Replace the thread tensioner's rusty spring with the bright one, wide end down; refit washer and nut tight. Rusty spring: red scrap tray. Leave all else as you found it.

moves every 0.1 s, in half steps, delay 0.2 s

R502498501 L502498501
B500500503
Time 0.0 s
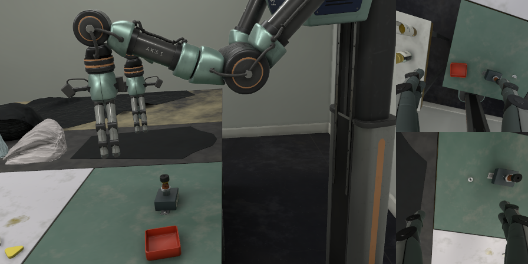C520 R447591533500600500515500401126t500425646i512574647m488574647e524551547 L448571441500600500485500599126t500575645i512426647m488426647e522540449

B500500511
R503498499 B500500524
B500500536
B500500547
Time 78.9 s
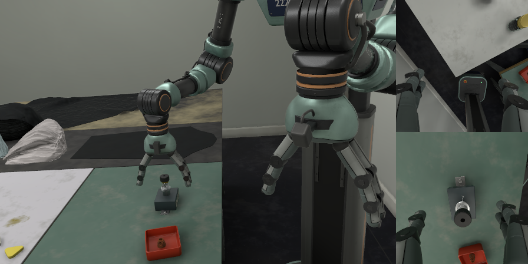C520 R466624491500600500599500489126t500425646i512570648m488570648e511556557 L536571363500600500420500560126t500575645i512426647m488426647e583539421

hold
hold
hold
hold
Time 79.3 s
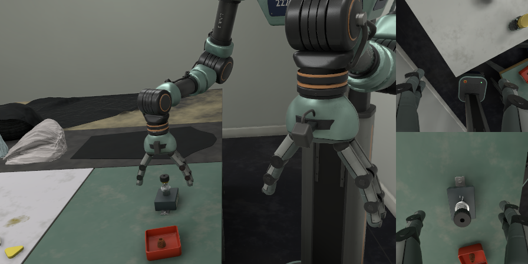C520 R466624491500600500599500489126t500425645i512573647m488574647e511556557 L536571363500600500420500560126t500575645i512426647m488426647e583539421

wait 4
R502498501500498500500t500506500i500494500m500494500
Rt500512500i500488500m500488500
Rt500512500m500488500
Rt500510500i500490500m500489500
Rt500507500i500489500m500489500
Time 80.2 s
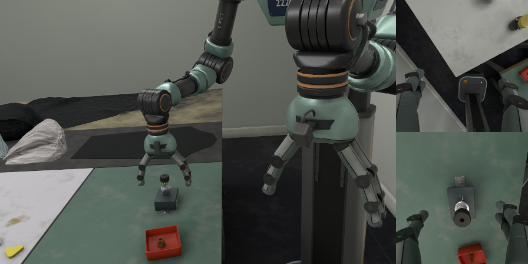C520 R466624491500600500599500490115t500433646i512565647m488565647e511556557 L536571363500600500420500560126t500575645i512426647m488426647e583539421

Rt500506500i500489500m500489500
Rt500505500i500489500m500489500
Rt500506499i500489499m500489498
Rt500507500i500489495m500489494
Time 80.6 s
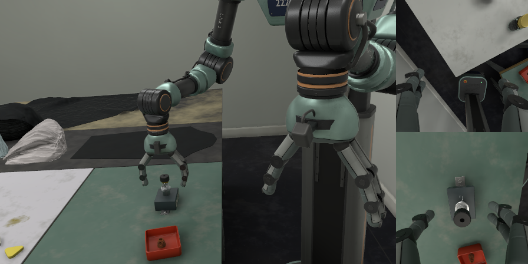C520 R466624491500600500599500490093t500442646i512553647m488553647e511556557 L536571363500600500420500560126t500575645i512426647m488426647e583539421

Rt500508499i500489490m500488489
Rt500509499i500487485m500487486
Rt500509496i500489488m500489489
Rt500509493i500489493m500489494
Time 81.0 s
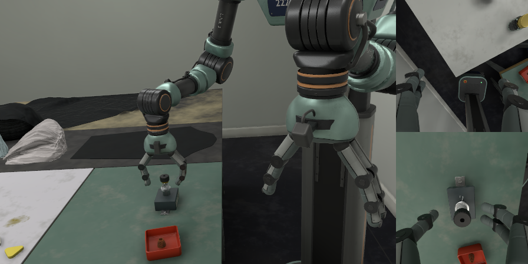C520 R466624491500600500599500490070t500450645i512538640m488538639e511556557 L536571363500600500420500560126t500575645i512426647m488426647e583539421

Rt500509489i500490498m500491498
Rt500512487i500494499m500494499
Rt500510490i500495499m500496499
Rt500508495m500498500
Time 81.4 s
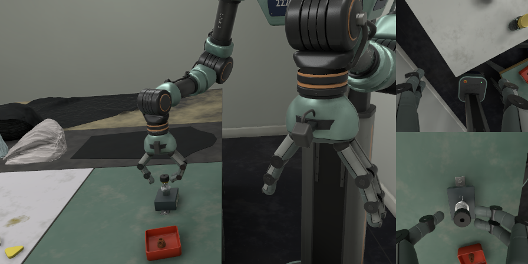C520 R466624491500600500599500490045t500463637i512525631m488525631e511556557 L536571363500600500420500560126t500575645i512426647m488426647e583539421

Rt500506499i500499500
Rt500499500i500495500m500495500
Rt500502500m500495500
R502498501500498500500t500506500i500495500m500495500
